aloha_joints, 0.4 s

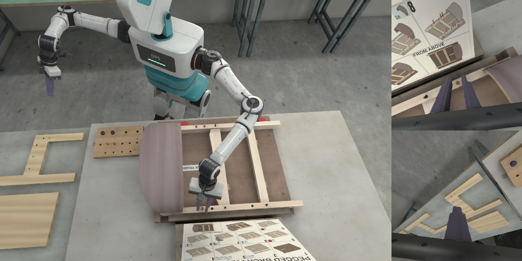R joints 121 77 -103 114 -102 86 -124, 493 -419 1055, 47 -17 -87, 34 94 0, 0. L joints 97 61 -100 73 -96 67 31, 610 484 925, 37 10 -93, 27 -96 1, 24. Torso joints 340. Base. Camera 761 532 1911, -42 -22 -88, -46 89 0
[1.685, 1.057, -1.750, 1.275, -1.683, 1.168, 0.534, 0.19, 2.112, 1.337, -1.795, 1.987, -1.773, 1.508, -2.163, 0.00, 0.340, 0.000, 0.000, 0.000]

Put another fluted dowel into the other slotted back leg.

[1.678, 0.928, -1.733, 1.031, -1.568, 1.301, 0.389, 0.19, 2.112, 1.338, -1.795, 1.988, -1.773, 1.508, -2.163, 0.00, 0.340, 0.000, 0.000, 0.000]
